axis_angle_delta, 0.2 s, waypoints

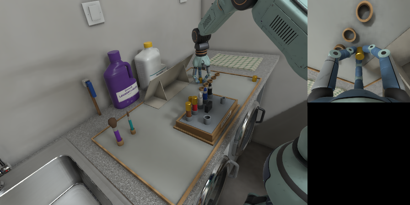R 496 -318 30, -1 0 -100, 99 11 -1, 18, tips 0 -14 147, 17 10 147, -15 9 148. Base. Camera 96 469 475, 61 -58 -55, -75 -65 -15

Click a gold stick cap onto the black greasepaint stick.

position: 0.0 0.0 0.1; gripper: 0.1; thumb: 0.0 1.0 -0.6; index: -1.3 -0.8 -0.8; middle: 1.3 -0.9 -0.9
